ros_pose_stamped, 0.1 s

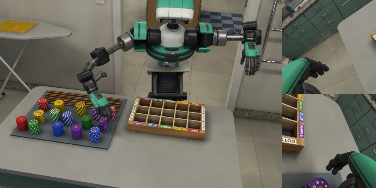R 638 -384 106, 0 1 -100, 70 72 0, 70, tips 15 5 124, 24 89 125, 6 89 125, -10 40 66, -21 39 60. L 443 363 293, 0 0 -100, -100 0 0, 96, tips 15 12 123, 21 -106 124, 4 -106 125, -13 -107 122, -28 -104 102. Base. Camera 1873 -212 1057, -83 1 -55, 0 100 2
right_pose: {position: {x: 0.6381, y: -0.3840, z: 0.1062}, orientation: {x: -0.375, y: -0.927, z: -0.003, w: 0.003}}
right_gripper: {position: 0.0695}
right_thumb: {thumb_x: 0.0154, thumb_y: 0.0046, thumb_z: 0.1244}
right_index: {index_x: 0.0236, index_y: 0.0890, index_z: 0.1251}
right_middle: {middle_x: 0.0061, middle_y: 0.0893, middle_z: 0.1252}
right_ring: {ring_x: -0.0100, ring_y: 0.0403, ring_z: 0.0659}
right_little: {little_x: -0.0208, little_y: 0.0391, little_z: 0.0596}
left_pose: {position: {x: 0.4427, y: 0.3626, z: 0.2926}, orientation: {x: 0.707, y: -0.707, z: 0.000, w: 0.000}}
left_gripper: {position: 0.0960}
left_thumb: {thumb_x: 0.0151, thumb_y: 0.0120, thumb_z: 0.1231}
left_index: {index_x: 0.0211, index_y: -0.1057, index_z: 0.1242}
left_middle: {middle_x: 0.0040, middle_y: -0.1062, middle_z: 0.1253}
left_ring: {ring_x: -0.0125, ring_y: -0.1069, ring_z: 0.1216}
left_little: {little_x: -0.0281, little_y: -0.1044, little_z: 0.1022}
base: {forward: 0.0000, left: 0.0000, turn_left: 0.000}

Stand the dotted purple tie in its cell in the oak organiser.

right_pose: {position: {x: 0.6392, y: -0.3836, z: 0.1066}, orientation: {x: -0.375, y: -0.927, z: -0.001, w: 0.001}}
right_gripper: {position: 0.0698}
right_thumb: {thumb_x: 0.0155, thumb_y: 0.0043, thumb_z: 0.1244}
right_index: {index_x: 0.0236, index_y: 0.0892, index_z: 0.1251}
right_middle: {middle_x: 0.0061, middle_y: 0.0891, middle_z: 0.1251}
right_ring: {ring_x: -0.0101, ring_y: 0.0404, ring_z: 0.0658}
right_little: {little_x: -0.0204, little_y: 0.0391, little_z: 0.0598}
left_pose: {position: {x: 0.4429, y: 0.3627, z: 0.2926}, orientation: {x: 0.707, y: -0.707, z: 0.000, w: 0.000}}
